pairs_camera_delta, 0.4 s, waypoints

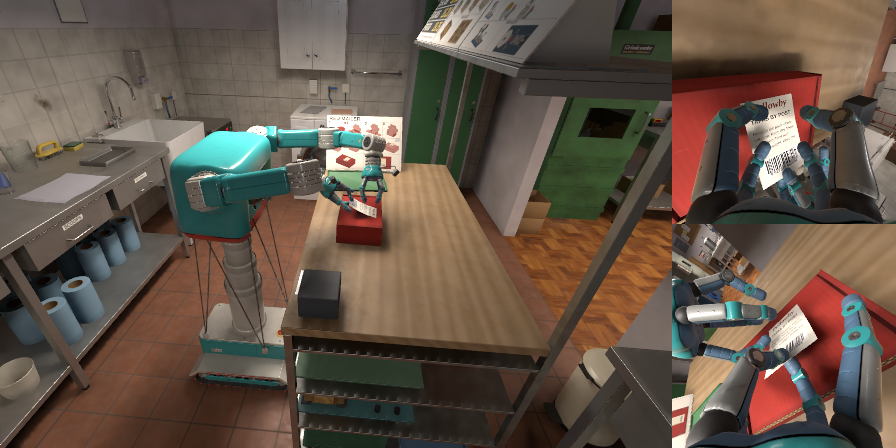R 57 -91 1226, 86 48 19, -51 71 49, 0, tips 0 -2 121, 79 0 120, 0 9 121, -80 0 120. L 133 -93 1225, -6 100 -4, 65 0 -76, 50, tips 0 32 123, 31 0 123, 0 -32 123, -32 0 123. Base. Camera 688, 3 -85 -52

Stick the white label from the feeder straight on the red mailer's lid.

R: position x=-2 y=+14 z=+10 rotation rx=+1.2 ry=-4.8 rz=+7.5 grip=+1 thumb thumb_x=+0 thumb_y=+3 thumb_z=-1 index index_x=+0 index_y=+0 index_z=+0 middle middle_x=+0 middle_y=-4 middle_z=-2 | L: position x=-8 y=+12 z=-6 rotation rx=+0.1 ry=+0.7 rz=-0.3 grip=-1 thumb thumb_x=+0 thumb_y=+0 thumb_z=+0 index index_x=+0 index_y=+0 index_z=+0 middle middle_x=+0 middle_y=+0 middle_z=+0 ring ring_x=+0 ring_y=+0 ring_z=+0 | base forward=+0 left=+0 turn_left=+0.0
